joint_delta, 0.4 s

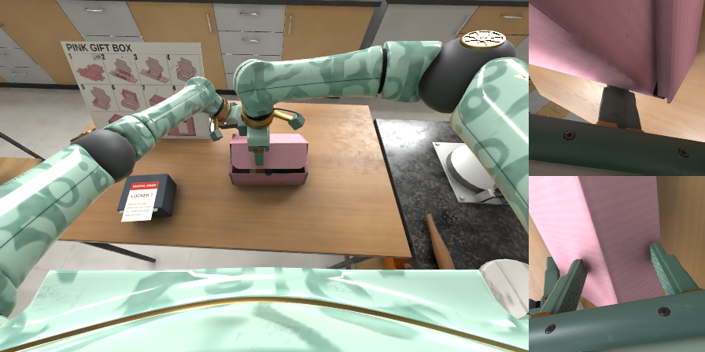R joints 91 8 -103 87 109 -90 17, 457 13 956, 8 0 -100, -100 -1 -8, 72. L joints 63 11 -67 41 113 -70 10, 594 47 862, 7 -60 -80, 40 75 -53, 0. Torso joints 383. Base. Head 0 60. Camera 117 0 1403, 50 0 -87, 0 -100 0

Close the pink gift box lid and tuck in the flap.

R505502441585307549623488 L500501500503500500502500 B500500500 E499500
